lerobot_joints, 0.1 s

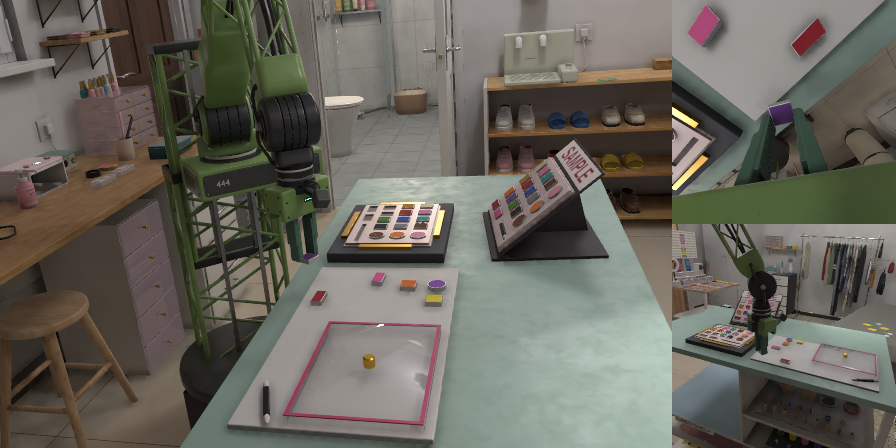R joints 8 42 108 0 30 -29, 822 -104 49, 1 0 -100, 36 -93 1, 25. Torso joints 648. Base. Camera 1817 -479 495, -86 38 -34, 43 90 -10
{"j1.pos": 7.7, "j2.pos": 41.6, "j3.pos": 107.8, "j4.pos": -0.3, "j5.pos": 30.2, "j6.pos": -28.6, "grip.pos": 24, "t1.pos": 648.2, "forward.pos": 0.0, "left.pos": 0.0, "turn_left.pos": 0.0}

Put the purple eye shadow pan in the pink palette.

{"j1.pos": 4.7, "j2.pos": 40.0, "j3.pos": 112.1, "j4.pos": 0.3, "j5.pos": 27.9, "j6.pos": -31.6, "grip.pos": 0, "t1.pos": 648.2, "forward.pos": 0.1, "left.pos": -0.1, "turn_left.pos": 0.0}
